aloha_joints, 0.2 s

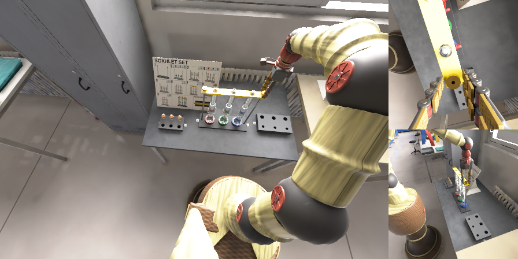R joints 0 12 26 84 0 58 92, 626 0 1108, 0 0 -100, 100 -4 0, 36. Torso joints 268. Base. Camera 36 209 1737, 40 12 -91, 29 -96 0
[0.002, 0.207, 0.451, 1.463, 0.000, 1.014, 1.611, 0.27, 0.268, 0.000, 0.000, 0.000]

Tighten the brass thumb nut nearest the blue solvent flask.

[0.003, 0.210, 0.449, 1.461, 0.000, 1.016, 1.105, 0.27, 0.268, 0.000, 0.000, 0.000]
